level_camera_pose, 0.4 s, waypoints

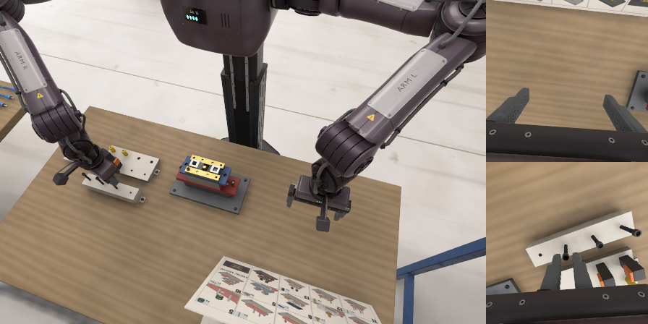R -424 768 378, -1 100 0, -84 0 55, 16. L 159 684 249, 0 100 0, -95 0 31, 110. Base. Camera 857, -2 87 49, 100 3 0
R394692345499600500416500555016 L540671312500600500405500531110 B500500500

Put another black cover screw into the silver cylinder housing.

R394691345499600500416500555000
